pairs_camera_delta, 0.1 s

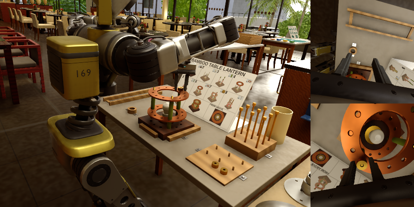R 118 -73 1121, -7 92 38, -100 -5 -5, 33. L -121 -209 1254, -6 92 38, 79 -19 59, 51. Base. Camera 1297, 7 -92 -38

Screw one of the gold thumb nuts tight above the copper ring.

R: rotation rx=+2.0 ry=-26.7 rz=-11.1 | base forward=+0 left=+0 turn_left=+0.0
